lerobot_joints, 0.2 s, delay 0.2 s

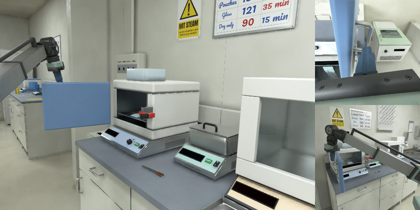R joints -95 117 241 197 -9 -104 35, 6 883 1208, 14 22 -97, -84 54 0, 0. Camera 664 -285 1276, -8 99 -15, 100 8 2
{"j1.pos": -95.1, "j2.pos": 116.5, "j3.pos": 241.2, "j4.pos": 196.9, "j5.pos": -9.4, "j6.pos": -104.4, "j7.pos": 34.7, "grip.pos": 0}

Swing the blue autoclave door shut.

{"j1.pos": -95.1, "j2.pos": 116.1, "j3.pos": 239.1, "j4.pos": 194.9, "j5.pos": -9.3, "j6.pos": -103.8, "j7.pos": 34.8, "grip.pos": 0}
